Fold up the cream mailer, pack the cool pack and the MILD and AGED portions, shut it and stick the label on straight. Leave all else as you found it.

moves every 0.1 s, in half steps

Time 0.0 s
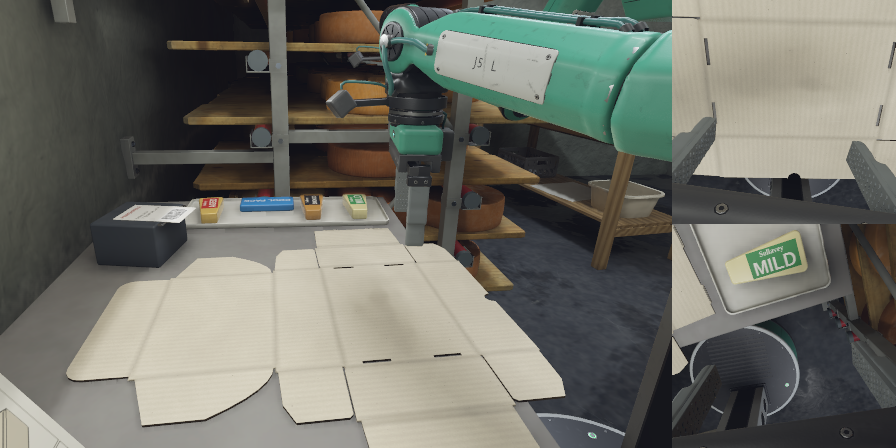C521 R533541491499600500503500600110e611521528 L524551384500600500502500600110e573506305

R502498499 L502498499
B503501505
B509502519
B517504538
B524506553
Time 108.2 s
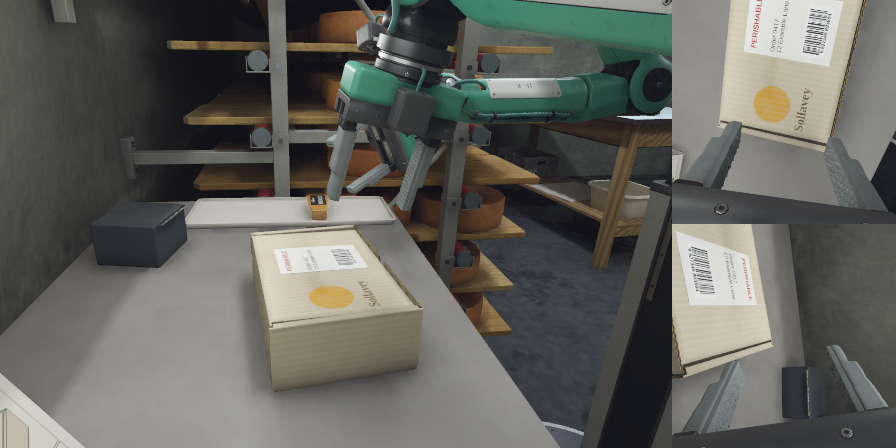C521 R503541416424541450459410489070e636512459 L509536362477597507595521523069e583493289

hold
hold
hold
hold
hold
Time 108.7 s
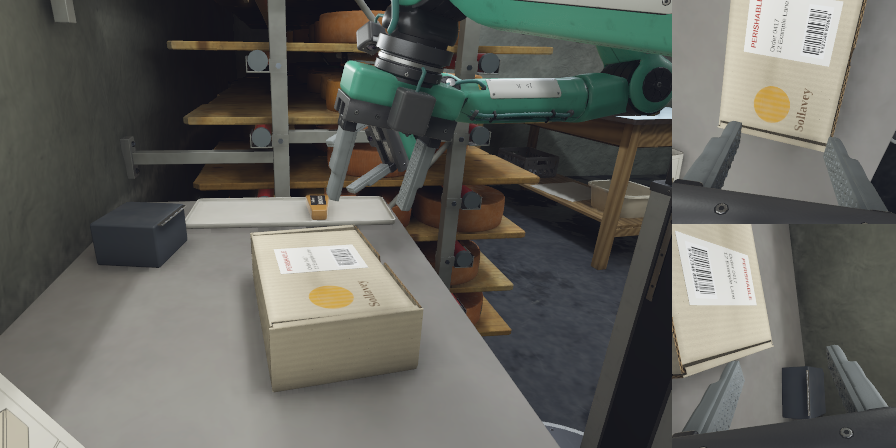C521 R503541416424541450459410489070e636512459 L509536362477597507595521523069e583493289

done
